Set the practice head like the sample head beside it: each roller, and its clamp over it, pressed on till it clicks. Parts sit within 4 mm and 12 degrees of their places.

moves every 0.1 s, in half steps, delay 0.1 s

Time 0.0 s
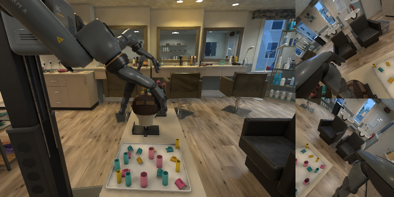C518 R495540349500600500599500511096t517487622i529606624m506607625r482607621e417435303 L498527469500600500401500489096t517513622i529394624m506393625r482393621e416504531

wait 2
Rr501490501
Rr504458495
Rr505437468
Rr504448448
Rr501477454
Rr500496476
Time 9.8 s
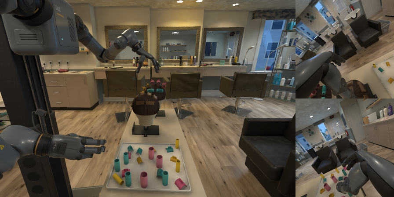C518 R452571356543546578589494455049t517514623i527579624m506579625r487540567e407472298 L498527469500600500401500489096t517513622i529394624m506393625r482393621e416504531

R486436458503468490500
R488450464502478493500
R491468479502488496500
hold
R500498500
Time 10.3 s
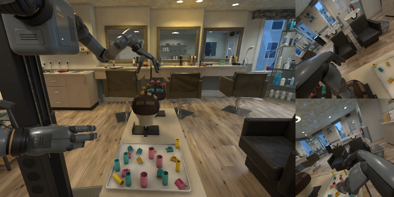C518 R448558348528543586596489475049t517514623i527579624m506579625r487540567e409459297 L498527469500600500401500489096t517513622i529394624m506393625r482393621e416504531

hold
hold
B496500504
B485500515
B471499531
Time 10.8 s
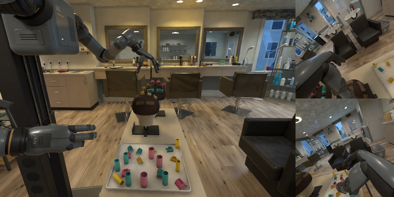C518 R448558348527542587596489475049t517514623i527579624m506579625r487540567e409460297 L498527469500600500401500488096t517513622i529394623m506393625r482393621e415504531

L487494503 B458498546
R487496503 B449497555
B444497558
R497498500500500500500 L494498499 B442497559
B443497557
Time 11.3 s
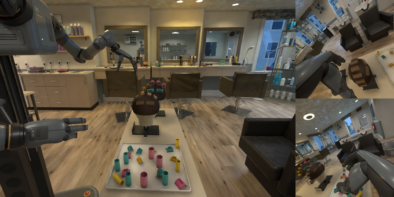C518 R433557359508542590599488497049t517514623i527579624m506579625r487540567e406460300 L454527488500600499406500467096t517513622i529394623m506393625r482393621e360504530

B449497552
R503502498 B459498542
B472499528
R506502501 B486499513
R508502501 L514506502 B499500506
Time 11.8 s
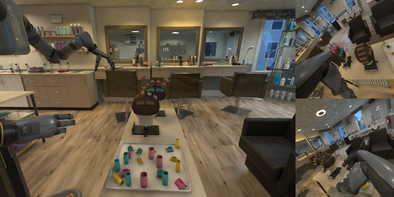C518 R421557363495542591599488511049t517514623i527579624m506579625r487540567e404460302 L424526494501600500411501454096t517513622i529394623m506393625r482393621e327504523

L516506501 B509500513
B518500529
L502502506 B525501546
R500500507 B532501558
B537502565
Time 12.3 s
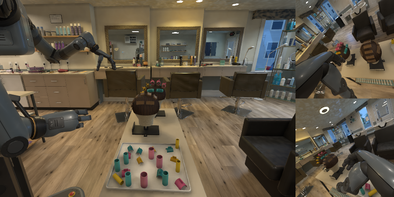C518 R434558376486542590597489520049t517514623i527579624m506579625r487540567e417460311 L425527507500600500416500446096t517513622i529394623m506393625r482393621e324504526

R502500506 B541503571
L502502503 B543503575
R502500503 B543503573
B542503570
B539503567
